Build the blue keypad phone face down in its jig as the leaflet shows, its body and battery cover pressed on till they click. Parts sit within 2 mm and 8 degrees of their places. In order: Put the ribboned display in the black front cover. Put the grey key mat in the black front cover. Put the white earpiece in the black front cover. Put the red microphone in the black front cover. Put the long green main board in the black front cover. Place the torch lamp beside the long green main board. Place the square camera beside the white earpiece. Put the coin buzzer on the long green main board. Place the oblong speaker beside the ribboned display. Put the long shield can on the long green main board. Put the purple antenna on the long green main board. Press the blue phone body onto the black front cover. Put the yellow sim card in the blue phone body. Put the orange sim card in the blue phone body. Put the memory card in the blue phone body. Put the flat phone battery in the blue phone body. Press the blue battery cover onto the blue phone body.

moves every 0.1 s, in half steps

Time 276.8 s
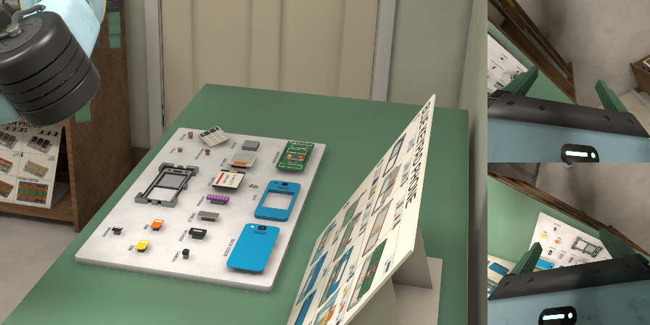C526 R435610534500600500458500591110e445569458 L431619643500600500459500591110e360575671

hold
B501500497
B504502488
B509503475
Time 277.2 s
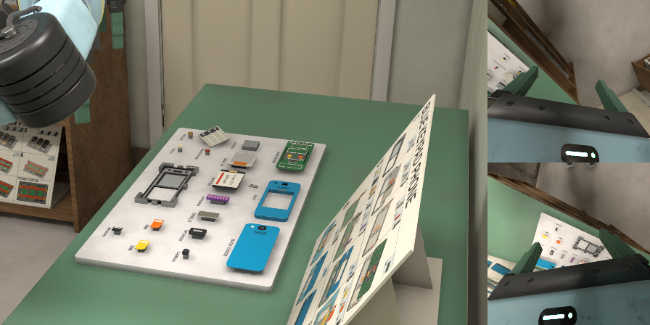C526 R435610532500600500460500592110e444569457 L434619642500600500461500592110e362575671

B514504462
B518505452
B521506443
B523507435
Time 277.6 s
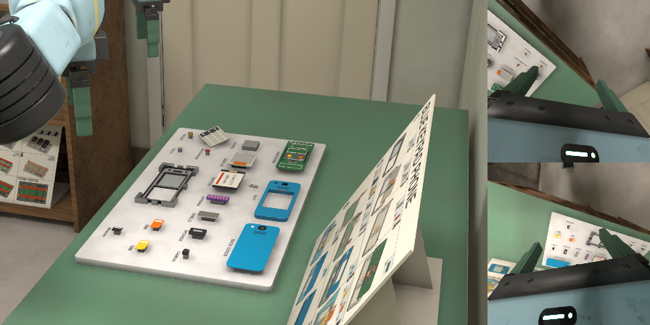C526 R440610521500600500475500597110e438569446 L456619629500600500476500597110e387575669

B525507430
B527508426
B528508424
B527507425
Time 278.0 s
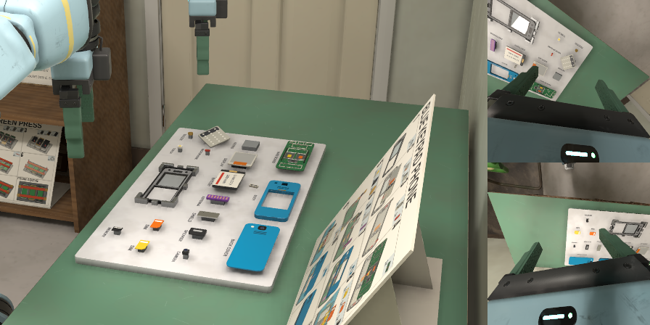C526 R443610504500600500498500600110e424569432 L484620605500600500499500600110e425575660

B526507428
B524507433
B522506439
B519505448
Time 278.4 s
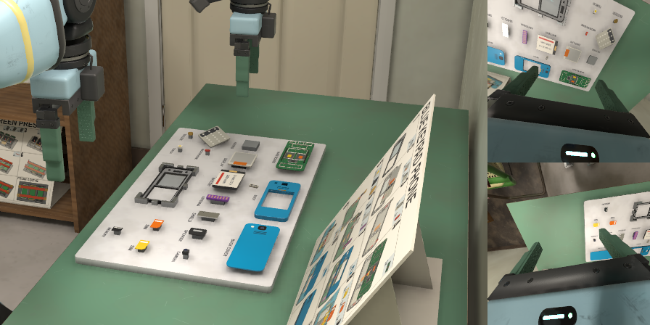C526 R443610488500600500518500598110e409569421 L503620579499600500518500598110e457575644

B515505458
B511504469
B506502481
hold
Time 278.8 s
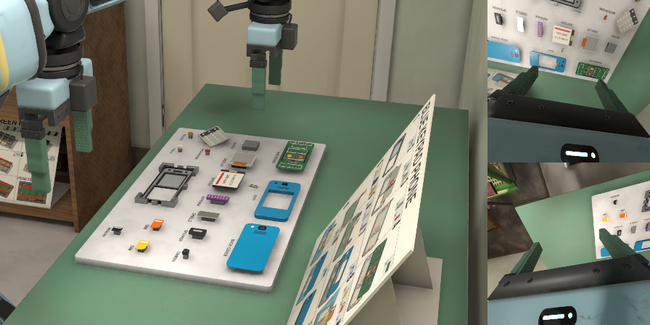C526 R442610481500600500526500597110e401569417 L509620568499600500526500596110e471575634

hold
hold
hold
hold
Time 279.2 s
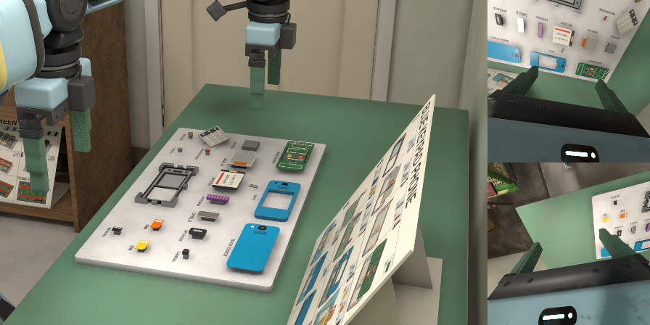C526 R442610482500600500525500597110e401569417 L509619568500600500526500597110e471575635

hold
hold
L496510505500500500460
L494526513500500500460
L489546524500500500460
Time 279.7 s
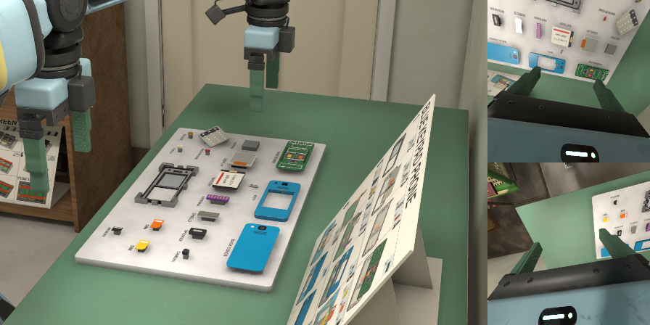C526 R442610481500600500525500597110e401569417 L508622569500600500526500596094e471576636

L482564534500500500467
L477578541
L476584545
L477580543500498500500e480528546
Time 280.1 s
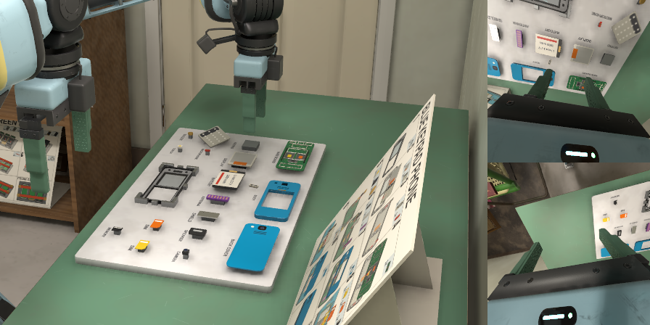C526 R442610481500600500525500597110e401569417 L504638578500600500526500596061e468584646

L479570537e483526537
L483556528e488526528
L489546522e490520520
L494532513
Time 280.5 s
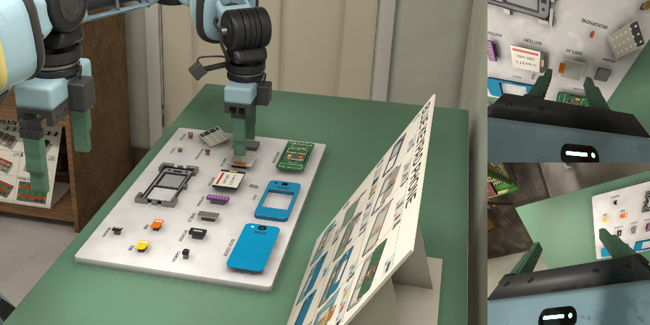C526 R442610481500600500525500597110e401569417 L500651585500600500525500597061e465589653

L496520505
L499510502
hold
hold
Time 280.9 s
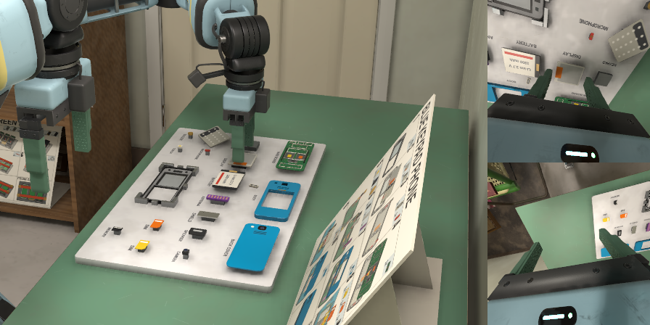C526 R442610481500600500525500597110e401569417 L500654585500600500525500597061e465590654

hold
L500506500
L500514500
L500514500
L500510500
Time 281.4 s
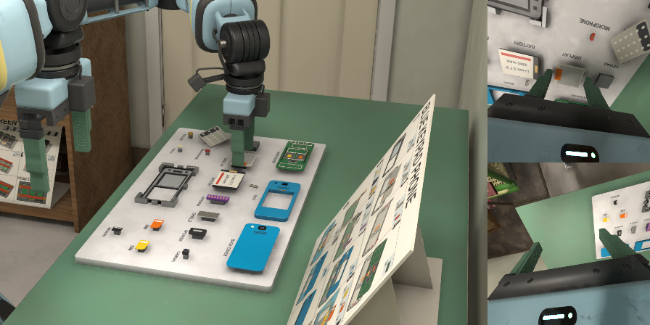C526 R442610481500600500525500597110e401569417 L500656585500600500525500597061e465591654

L500506500
L500504500
hold
L500502500500500500488
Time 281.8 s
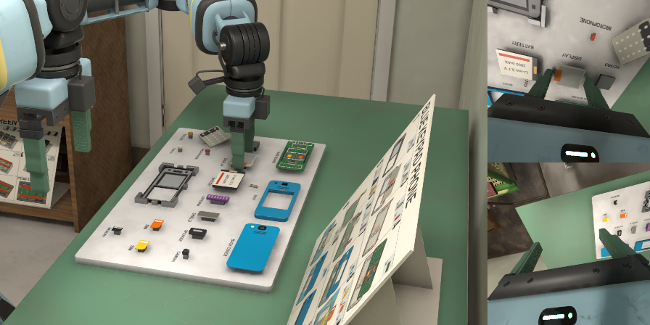C526 R442610481500600500525500597110e401569417 L500657585500600500525500597061e465592653

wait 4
L500500500500500500497
hold
hold
L496488499
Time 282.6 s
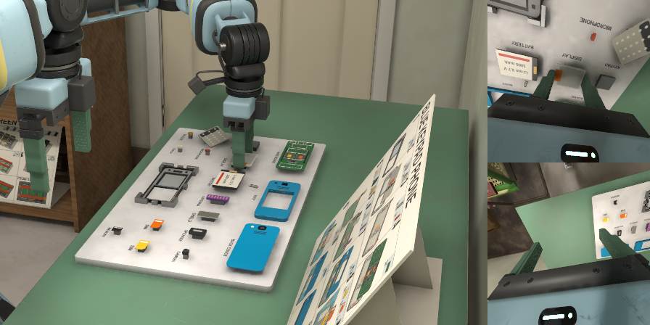C526 R442610481500600500525500597110e401569417 L500657585500600500525500597051e465592653

L489476495
L466474480
L440480464
L420488452e510486486
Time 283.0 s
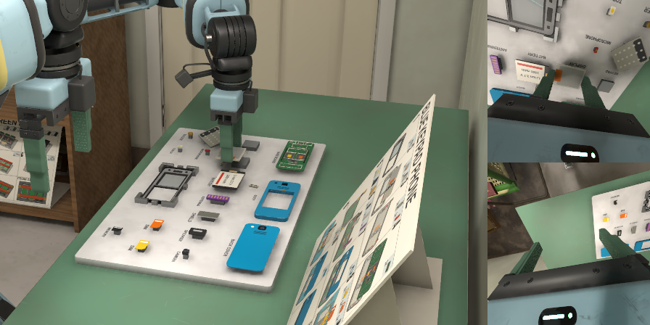C526 R442610482500600500525500597110e401569417 L492653581500600500525500597051e465590653

L411496449e513488479
L415502450e518494474
L426506455e517496470
L443514467
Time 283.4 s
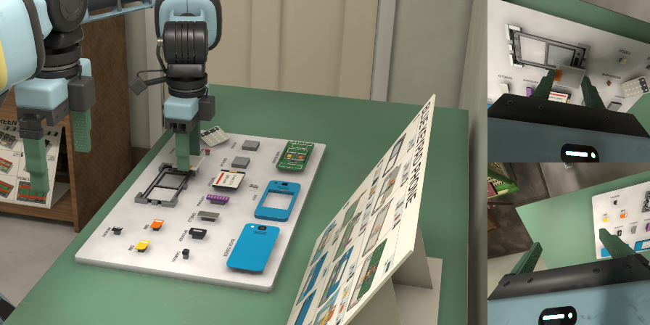C526 R442610481500600500525500597110e401569417 L474653571500600500525500597051e468588647

L461522478
L479524487
L493520496
L500512500
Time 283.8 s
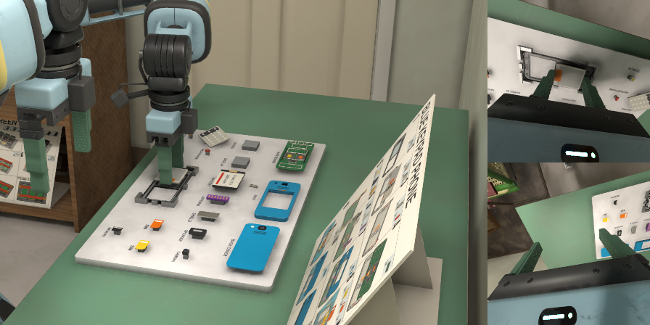C526 R442610481500600500525500597110e401569417 L468657568500600500525500597051e470590644

hold
hold
hold
L500502500
L500506500
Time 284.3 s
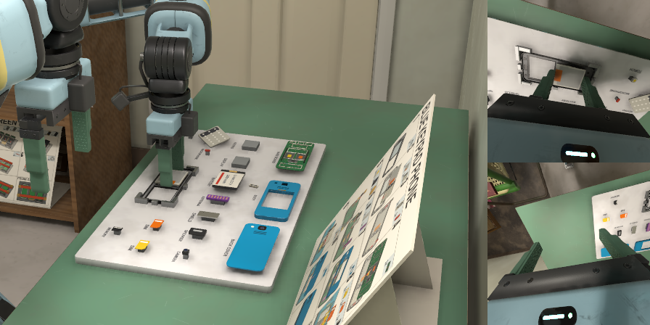C526 R442610481500600500525500597110e401569417 L468658568500600500525500597051e470590644

L500506500
L500504500
hold
hold
L500500500500502500504
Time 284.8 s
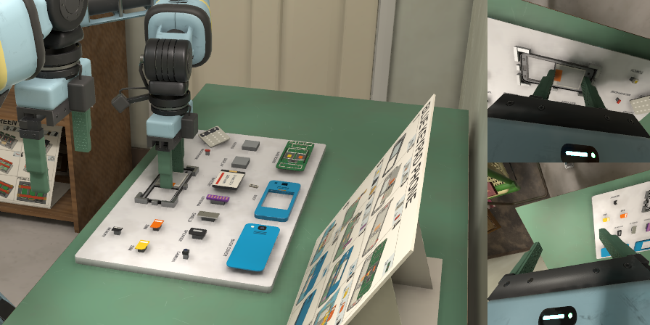C526 R442610481500600500525500597110e401569417 L468659568500600500525500597051e470591644

hold
hold
hold
hold
L500496500
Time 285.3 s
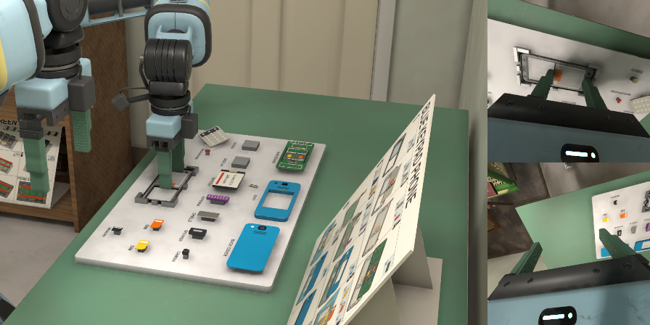C526 R442610481500600500525500597110e401569417 L468659568500600500526500597055e470591644

L500492500500500500504
L500492500
L500492500
hold
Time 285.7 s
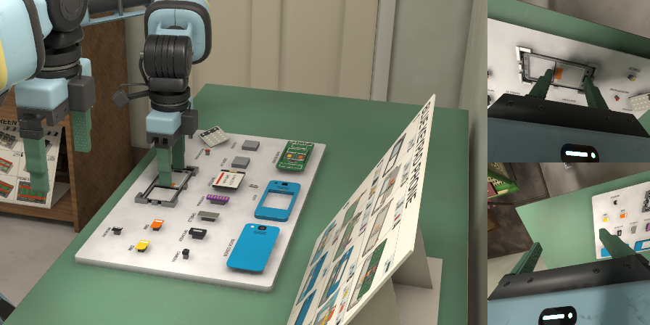C526 R442610481500600500525500597110e401569417 L468657568500600500526500597059e470590644

L500498500
hold
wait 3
L501490502501494498500
L502482507501486498496
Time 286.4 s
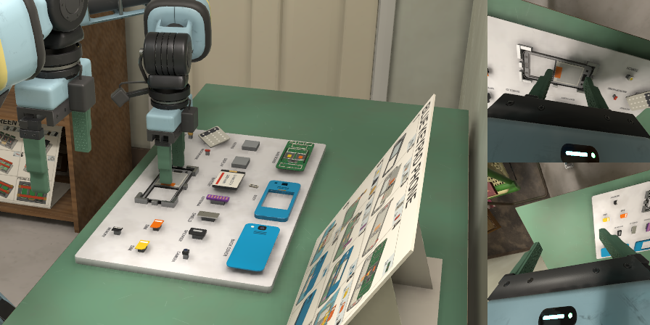C526 R442610481500600500525500597110e401569417 L468655568500600500523500597059e470590644

L508480517502472499500
L512484529504458499500
L514490537505448497500e484490527
L515494540506442495500e484490527
